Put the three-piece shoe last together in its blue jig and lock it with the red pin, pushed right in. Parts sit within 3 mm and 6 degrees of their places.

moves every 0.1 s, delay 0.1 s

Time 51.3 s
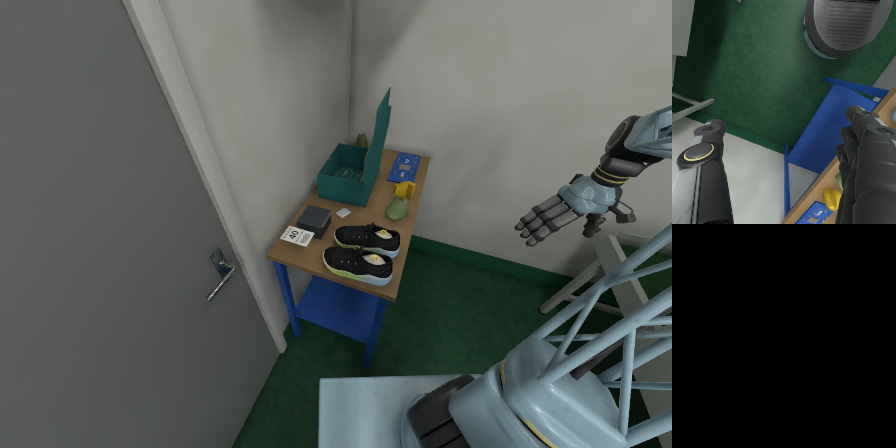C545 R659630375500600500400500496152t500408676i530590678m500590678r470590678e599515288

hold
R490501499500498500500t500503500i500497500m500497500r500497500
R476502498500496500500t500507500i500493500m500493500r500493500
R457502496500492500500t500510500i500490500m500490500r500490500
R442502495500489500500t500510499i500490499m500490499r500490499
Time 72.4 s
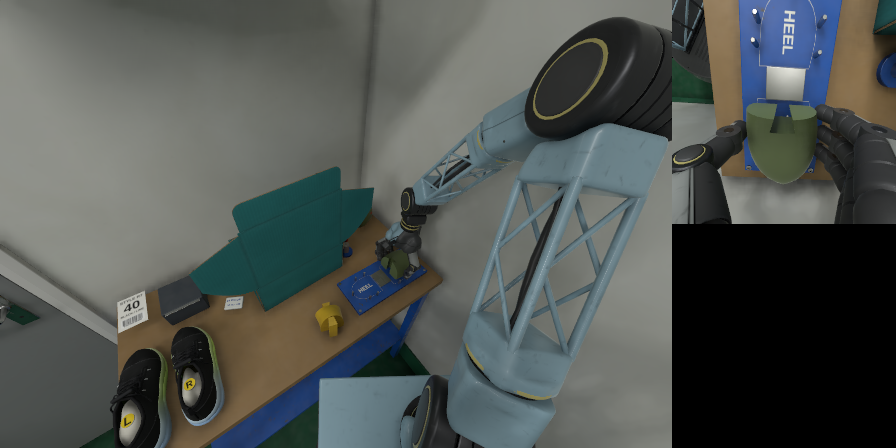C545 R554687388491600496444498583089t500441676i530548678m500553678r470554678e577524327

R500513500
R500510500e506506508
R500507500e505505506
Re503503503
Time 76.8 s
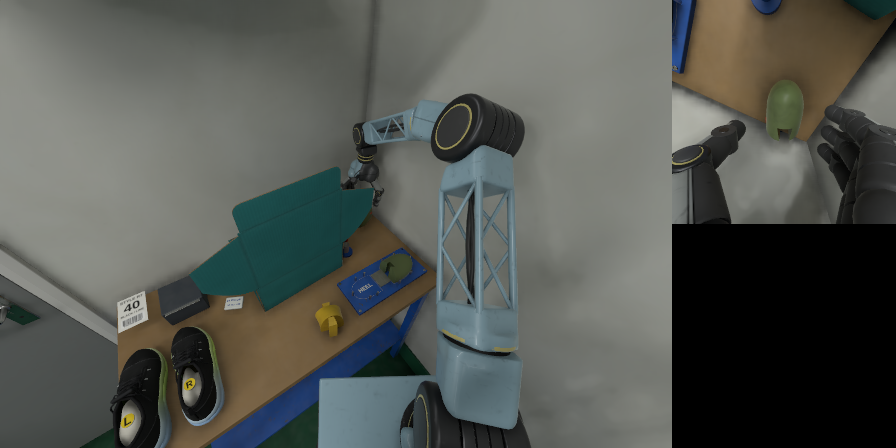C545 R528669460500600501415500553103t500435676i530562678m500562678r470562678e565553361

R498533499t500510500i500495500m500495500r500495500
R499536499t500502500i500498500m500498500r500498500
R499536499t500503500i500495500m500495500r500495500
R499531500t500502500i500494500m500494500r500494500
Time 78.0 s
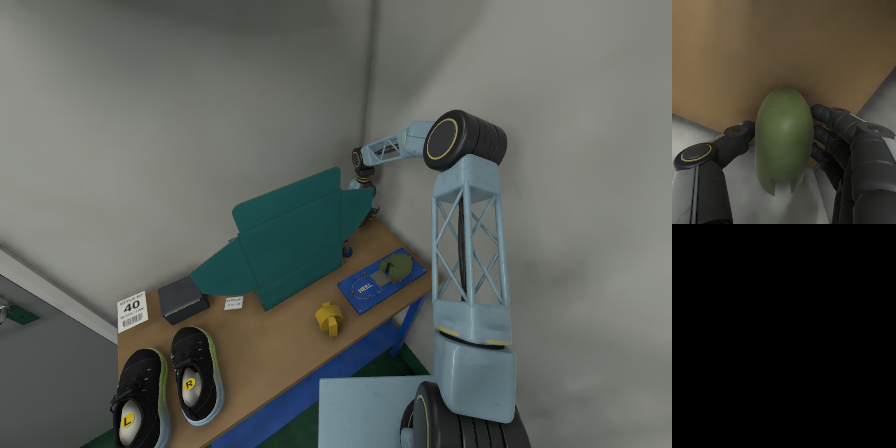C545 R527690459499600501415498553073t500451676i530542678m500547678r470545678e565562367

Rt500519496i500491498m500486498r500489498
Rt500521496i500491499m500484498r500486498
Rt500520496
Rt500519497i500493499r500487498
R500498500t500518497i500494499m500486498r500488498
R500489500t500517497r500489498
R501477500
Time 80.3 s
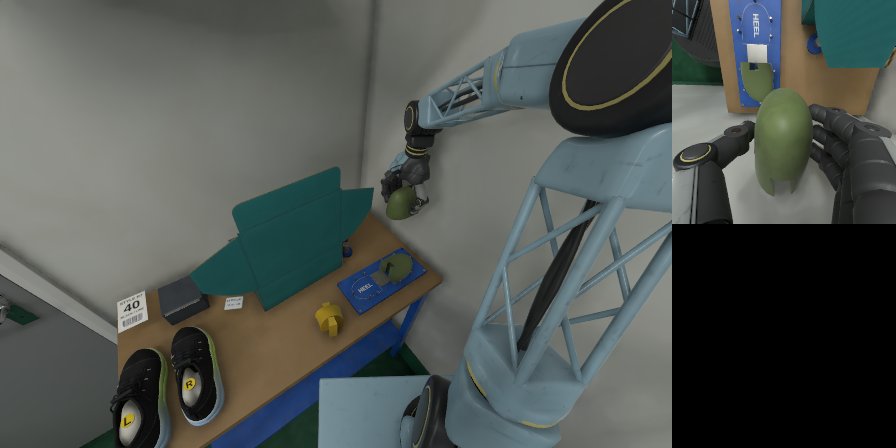C545 R556635407499600503447497585070t500452676i530538678m500546678r470543678e567510301

R489529454
R482535457
R475540461
R470544466
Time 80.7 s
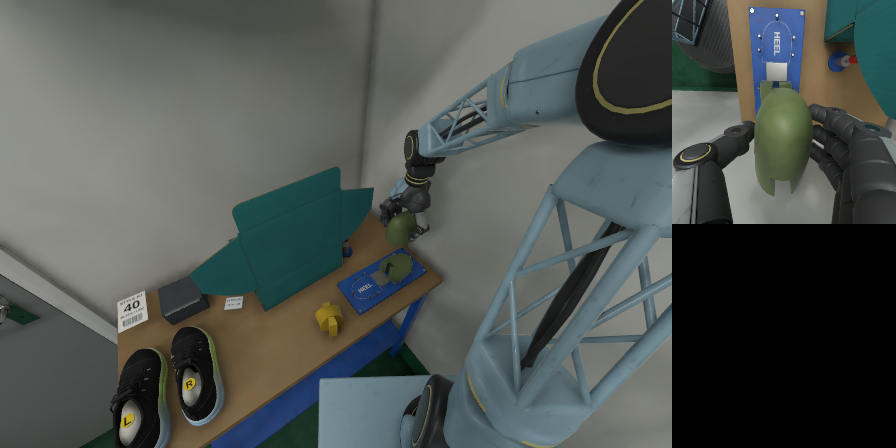C545 R551647388499600503447497585070t500452676i530538678m500546678r470543678e563508295

R467547470
R465547473e499507523
R465544476
R467540480
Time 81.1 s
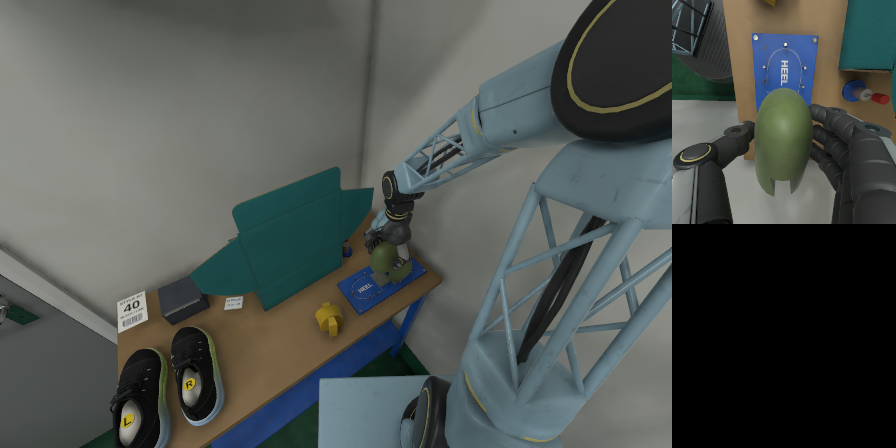C545 R538667376499600503447498585070t500452676i530538678m500546678r470543678e561511303

R473531486
R480522490
R490511495
hold
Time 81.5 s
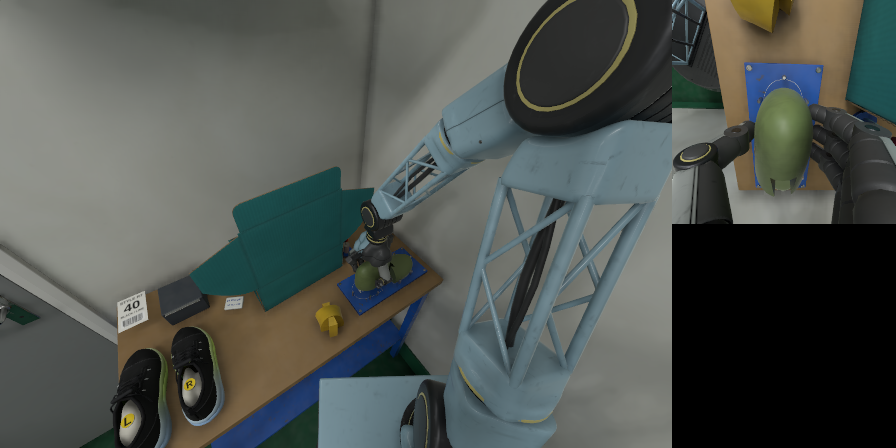C545 R528679370499600502447498585070t500452676i530538678m500546678r470543678e558514311

hold
hold
hold
R501503500499500501500
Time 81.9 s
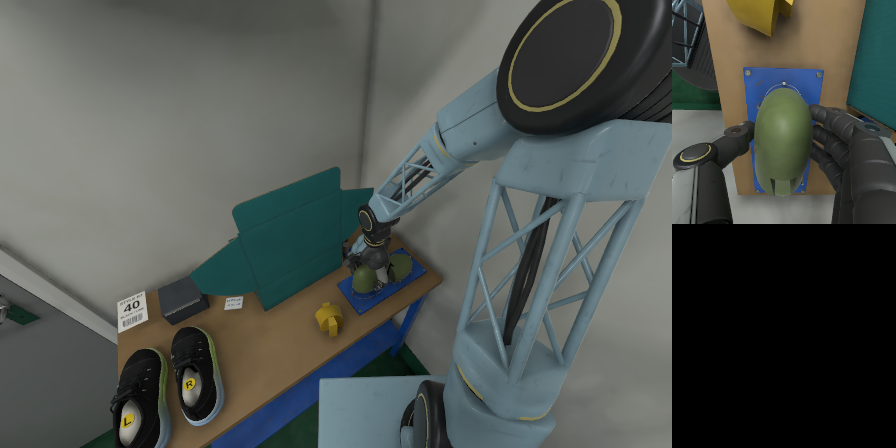C545 R528679370499600503447497585070t500452676i530538678m500546678r470543678e558514311

R501506500
R501510500499500501500
R500511499
R499511499
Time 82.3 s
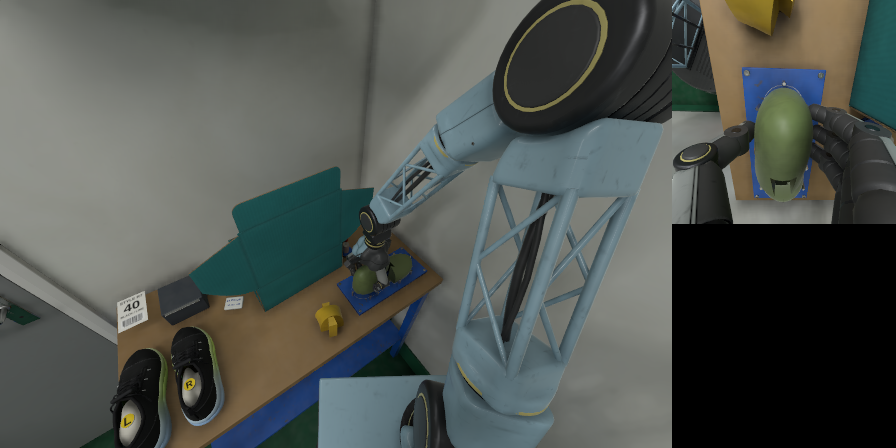C545 R528683370498600501447498585070t500452676i530538678m500546678r470543678e559516316

R498509499
R498507499
R500506499
R500505500
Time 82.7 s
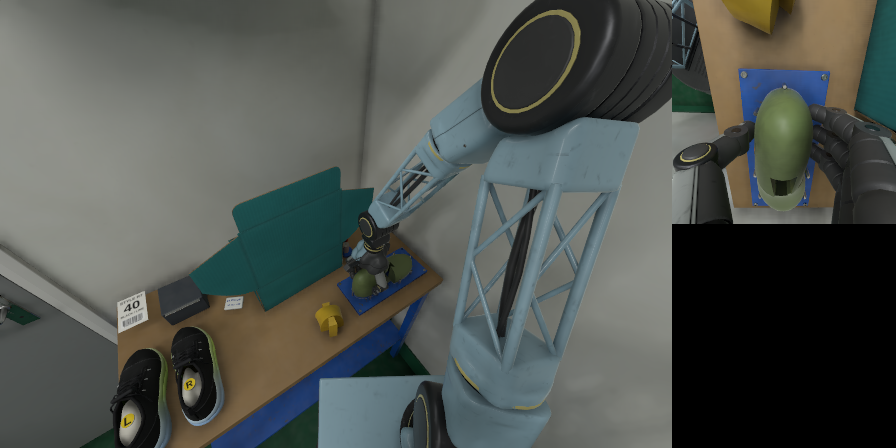C545 R528686370498600501447498585070t500452676i530538678m500546678r470543678e558517319

R500504500
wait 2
Rt500512498i500496499m500490499r500492499
Rt500504500i500499500m500497500r500497500
R500499499t500499500i500501500m500501500r500501500
hold
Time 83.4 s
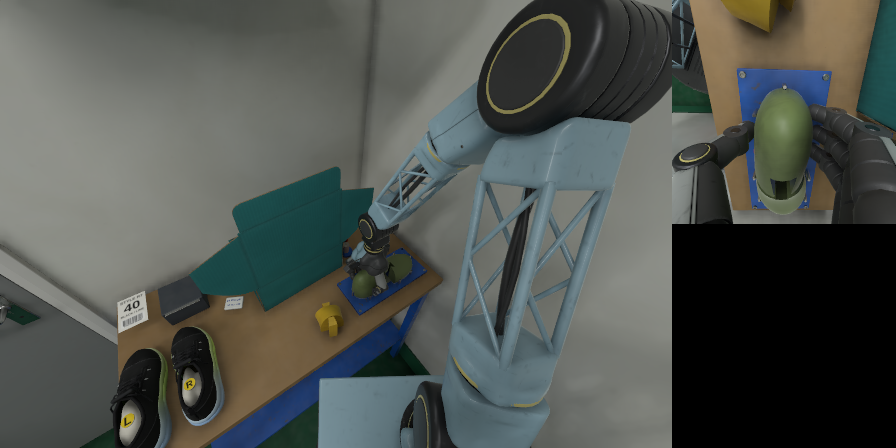C545 R528687370498600501447498585072t500451676i530538678m500546678r470544678e558518319

R500499500i500501500m500501500r500501500
R500497500
R500489500t500498500i500503500m500502500r500502500
R500480500t500494500i500508500m500506500r500506500
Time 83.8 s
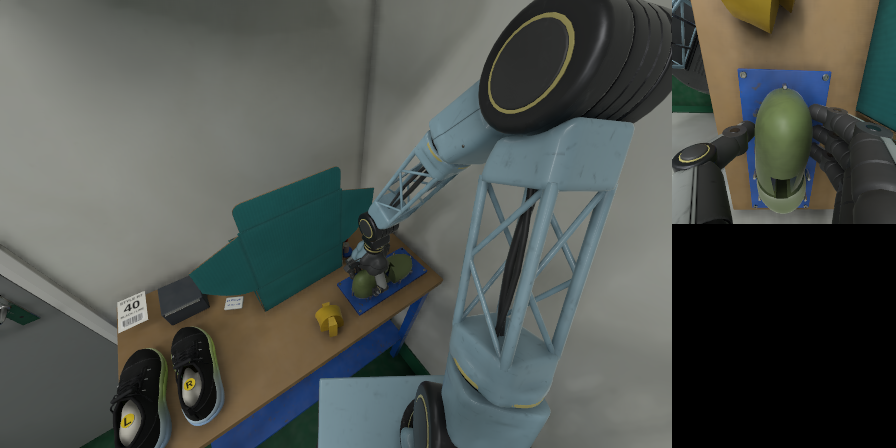C545 R528685370498600501447498585074t500450676i530540678m500548678r470545678e558517318

R499468499t500490500i500514500m500509500r500510500
R496461498500502499500t500489500i500516500m500511500r500511500
R492462495500514498500t500489500i500516500m500511500r500512500
R487468492500527497500t500493500m500507500
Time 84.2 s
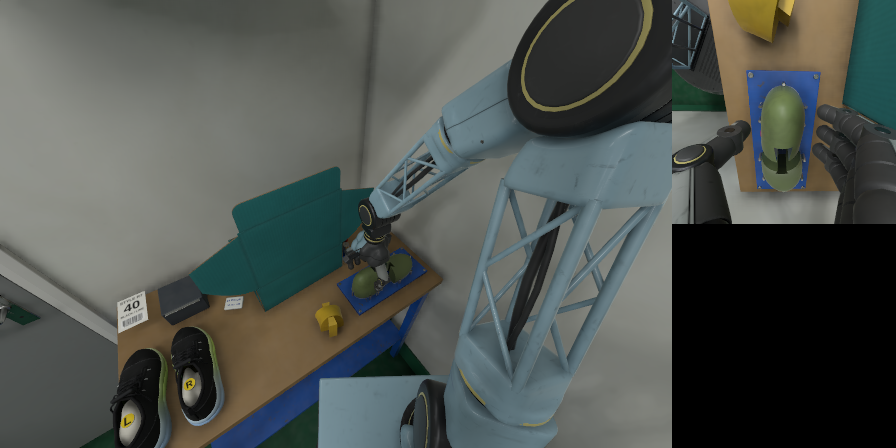C545 R526671369499600502453498588097t500439676i530557678m500559678r470557678e557511304

R484476490500534497500m500503500
R483481489500536497500t500499500
R482487487499536497500
R481491486499536497500
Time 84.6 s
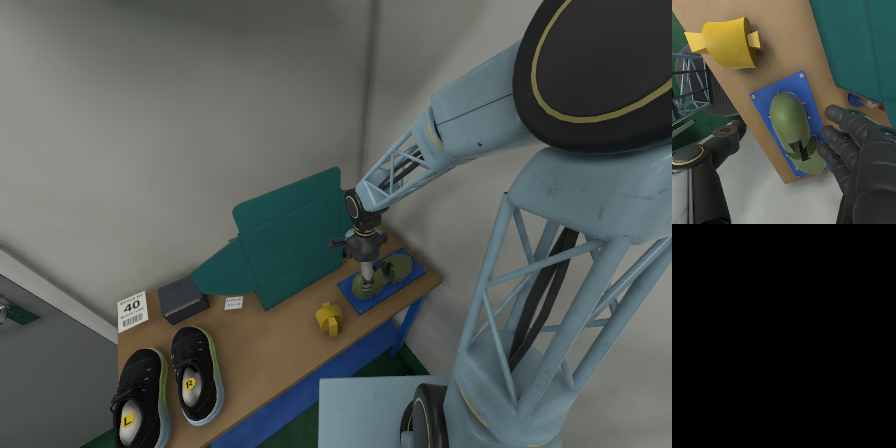C545 R520663364504600501501499600103t500436676i530562678m500562678r470562678e550508294

R480495484499536498500
R480498482499536498500
R479501480498536498500
R478504480498536499500
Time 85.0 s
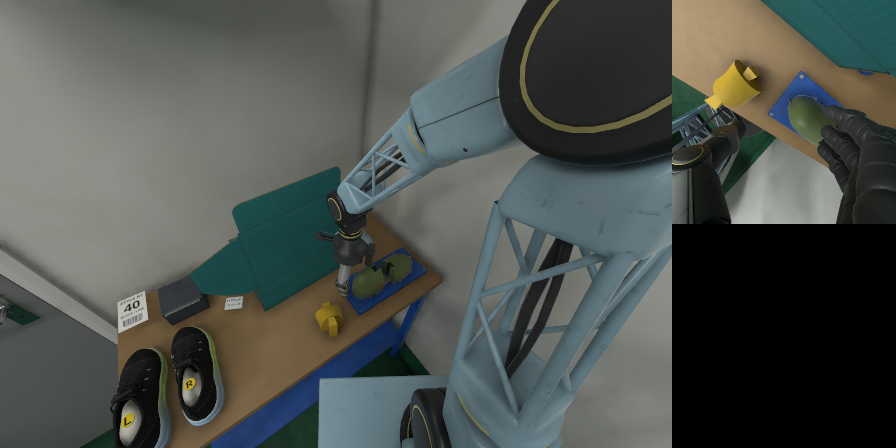C545 R511662357507600497550499587103t500436676i530562678m500562678r470562678e546507292

R478507478498536499500
R478509476498536499500
R478511476499534500500
R479512476500531500500
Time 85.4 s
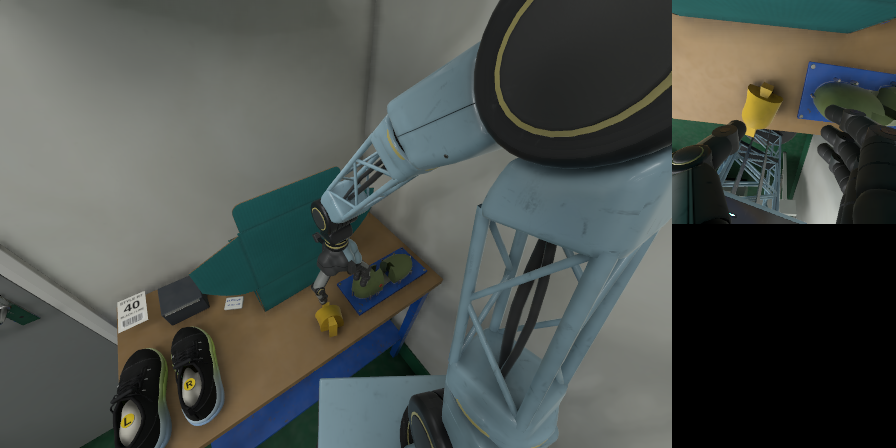C545 R504665348506599492582500557103t500436676i530562678m500562678r470562678e543508293

R483510479500524500500
R487508485500517501500
R493505492500509501500
hold
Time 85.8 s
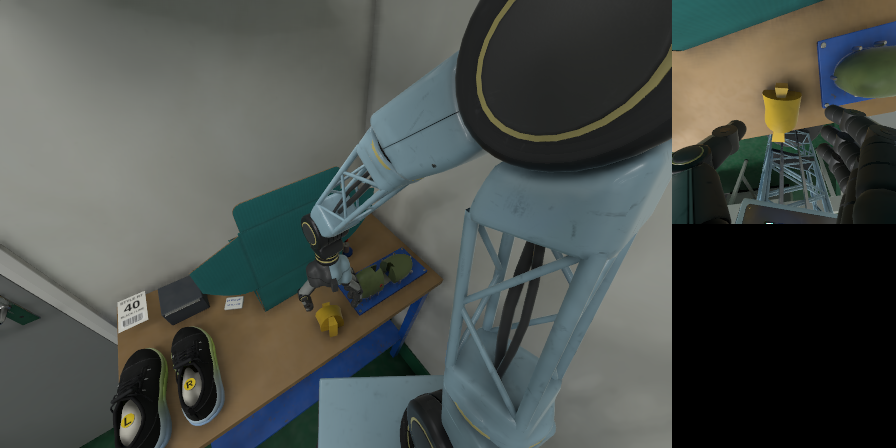C545 R497669340503600491596500528103t500436676i530562678m500562678r470562678e540508293

hold
hold
R500511500t500501500i500499500m500501500e500504514
R500524499499499500500t500505500i500497500m500499500r500498500
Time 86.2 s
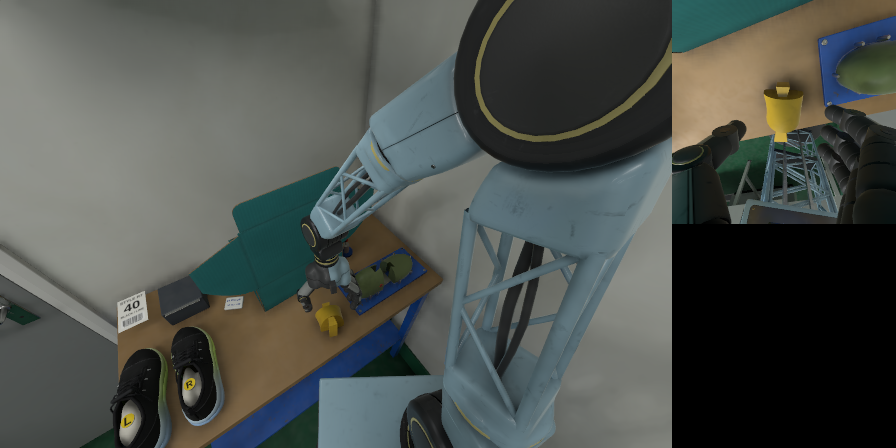C545 R497670341503600491596500528102t500436676i530562678m500562678r470562678e540508295

R500536500t500502500i500498500r500499500
R500540500t500504500i500495500m500496500r500495500
R501538498i500494500m500496500r500495500
R501533499t500504500i500493500m500495500r500494500
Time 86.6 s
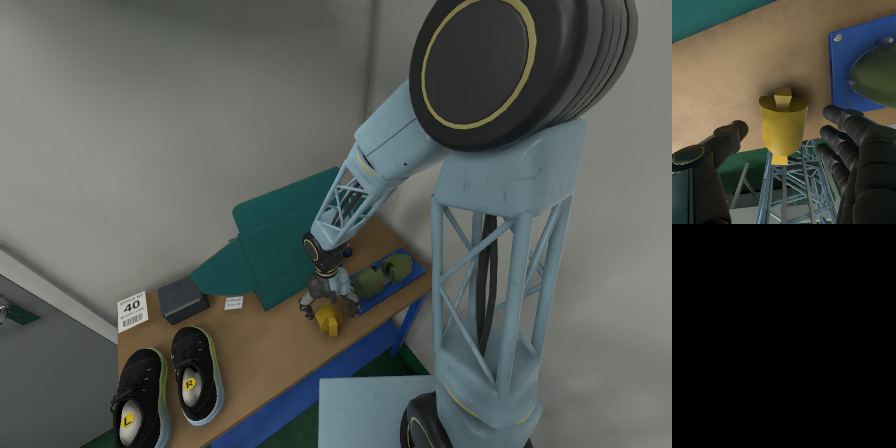C545 R497686340503599489596501528096t500440676i530557678m500559678r470558678e534515310

R500524499t500507500i500492500m500493500r500493500
R500516500t500509500i500490500m500490500r500491500
R500507500t500508500i500489500m500489500r500489500
Rt500508500i500495500m500488500r500489500
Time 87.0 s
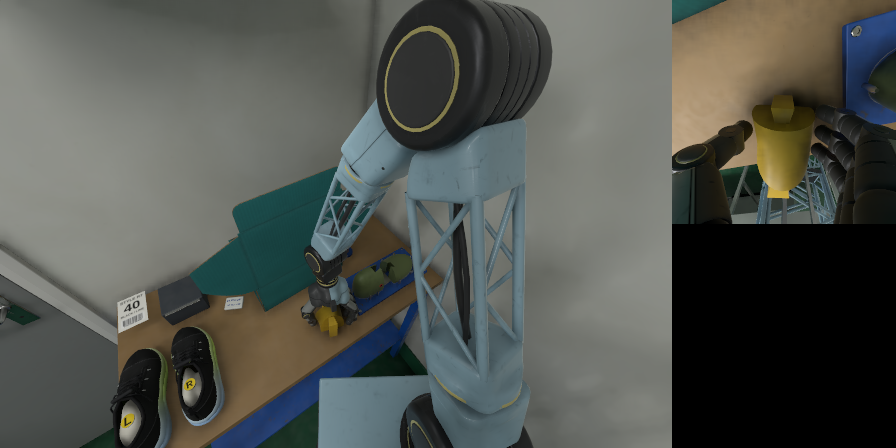C545 R497693340503599489596501528079t500447676i530547678m500549678r470549678e530518317

Rt500499500i500501500m500495500r500495500
Rt500501500i500499500m500499500r500499500
Rt500509499i500495500m500496499r500497499
Rt500518498i500491499m500492499r500493499
Rt500523497i500489499m500489499r500490499
hold
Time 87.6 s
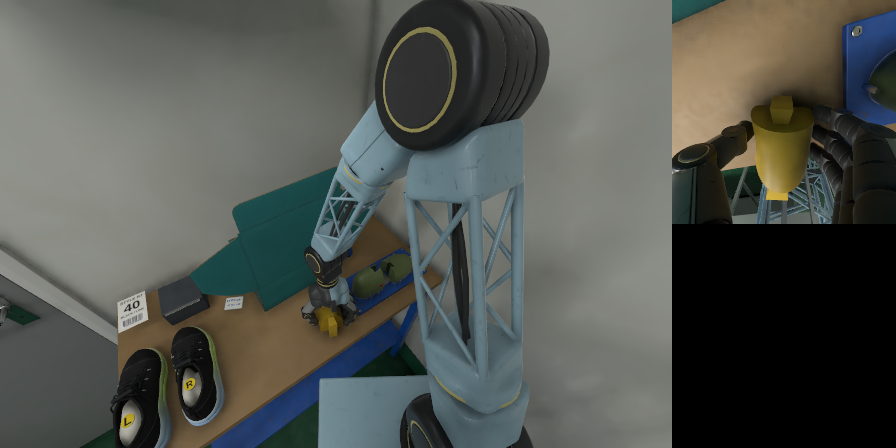C545 R497693340503599490596500528073t500450676i530545678m500547678r470544678e530518317

Rt500522496i500488498m500487498r500489498
hold
R500498500
R500490500i500488499
R501478501500503500500
R506462504500512500500
